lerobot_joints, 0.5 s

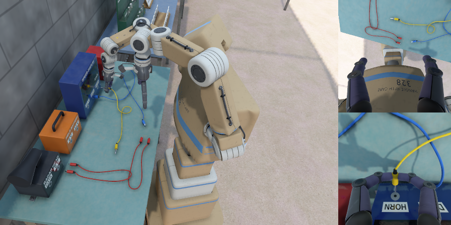R joints 105 55 -120 88 -68 4 53, 423 -456 39, 9 -3 -100, 35 94 0, 6, tips 0 -11 128, 0 12 128. L joints 165 -15 -122 80 -29 77 -59, 282 -29 368, 0 0 -100, 0 -100 0, 126, tips 0 75 146, 0 -74 147. Torso joints 478. Base. Camera 393 730 1037, -21 -67 -71, -97 21 8
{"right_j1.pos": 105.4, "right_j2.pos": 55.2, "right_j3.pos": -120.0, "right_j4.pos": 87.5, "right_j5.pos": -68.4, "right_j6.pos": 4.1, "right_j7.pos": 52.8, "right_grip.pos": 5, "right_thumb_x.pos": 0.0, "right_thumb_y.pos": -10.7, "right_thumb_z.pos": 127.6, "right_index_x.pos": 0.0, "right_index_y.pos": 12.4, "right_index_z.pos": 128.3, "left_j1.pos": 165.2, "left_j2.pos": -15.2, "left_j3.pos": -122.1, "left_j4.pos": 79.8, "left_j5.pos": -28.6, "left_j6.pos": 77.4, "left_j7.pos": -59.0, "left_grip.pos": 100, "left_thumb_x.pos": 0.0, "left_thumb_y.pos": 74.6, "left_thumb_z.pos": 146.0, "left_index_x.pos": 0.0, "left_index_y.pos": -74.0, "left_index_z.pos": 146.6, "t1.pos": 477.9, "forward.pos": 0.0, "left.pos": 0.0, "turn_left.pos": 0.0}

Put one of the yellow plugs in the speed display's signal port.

{"right_j1.pos": 104.6, "right_j2.pos": 52.9, "right_j3.pos": -119.8, "right_j4.pos": 82.6, "right_j5.pos": -67.8, "right_j6.pos": 5.2, "right_j7.pos": 51.6, "right_grip.pos": 0, "right_thumb_x.pos": 0.0, "right_thumb_y.pos": 7.2, "right_thumb_z.pos": 114.8, "right_index_x.pos": 0.0, "right_index_y.pos": -16.5, "right_index_z.pos": 106.1, "left_j1.pos": 165.2, "left_j2.pos": -15.2, "left_j3.pos": -122.1, "left_j4.pos": 79.8, "left_j5.pos": -28.6, "left_j6.pos": 77.4, "left_j7.pos": -59.0, "left_grip.pos": 100, "left_thumb_x.pos": 0.0, "left_thumb_y.pos": 74.6, "left_thumb_z.pos": 146.0, "left_index_x.pos": 0.0, "left_index_y.pos": -74.0, "left_index_z.pos": 146.6, "t1.pos": 477.9, "forward.pos": 0.0, "left.pos": 0.0, "turn_left.pos": 0.0}
